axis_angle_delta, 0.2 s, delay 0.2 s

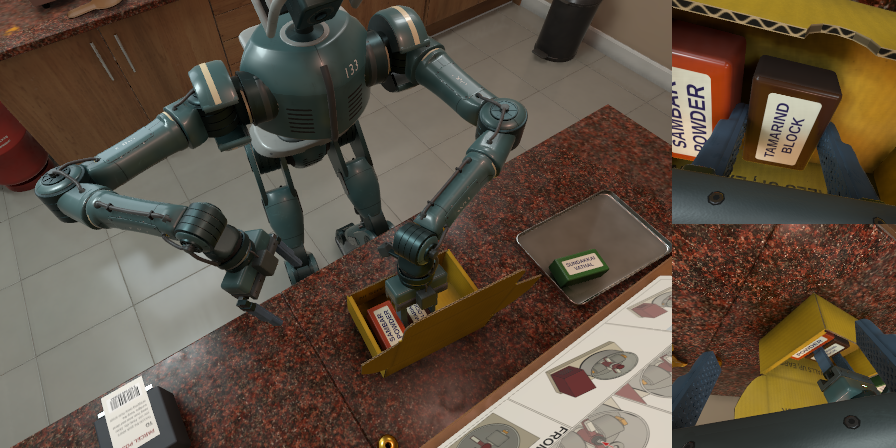R 445 -230 161, 30 40 -87, -79 62 1, 110. L 553 2 33, 27 -1 -96, 0 100 -1, 55. Base. Camera 778 -242 849, -52 19 -84, 41 91 -5

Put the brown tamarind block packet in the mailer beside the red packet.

right position: 0.0 0.0 0.0; gripper: 11.0
left position: 0.0 -0.5 -0.2; gripper: 7.0
base: 0.0 0.0 0.0
